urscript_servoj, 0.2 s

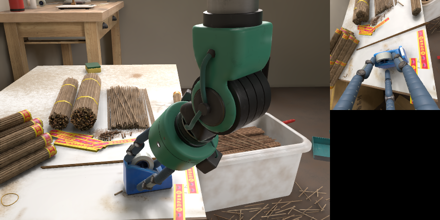R joints -11 30 73 80 -119 46 5, 570 -85 58, 43 -56 -71, -80 -60 -2, 57. Torso joints 159. Camera 532 471 409, -1 -93 -37, -100 2 -1
servoj([-0.1907, 0.5323, 1.2682, 1.3887, -2.0846, 0.8058, 0.0883])
rq_move(141)
set_torso([0.159])

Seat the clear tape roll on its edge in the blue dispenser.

rq_move(115)
